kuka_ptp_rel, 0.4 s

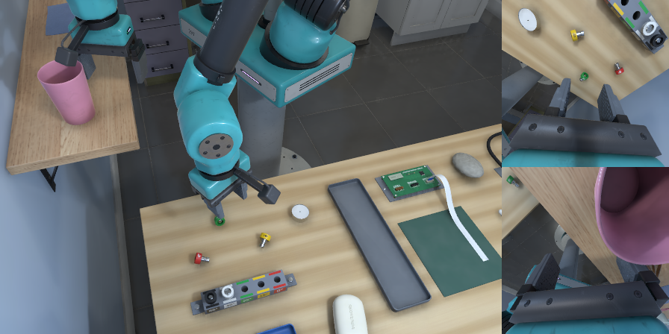R joints -45 45 100 -19 50 15, 510 147 272, 0 0 -100, 70 -72 0, 94. L joints 18 29 125 -44 33 -63, 471 439 134, -9 3 -100, 99 8 -9, 47. Camera 702 786 717, -41 -50 -76, -77 63 0

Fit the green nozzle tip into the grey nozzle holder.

L: PTP_REL {A1 0.72, A2 7.80, A3 -2.04, A4 -3.08, A5 -2.37, A6 -13.82}
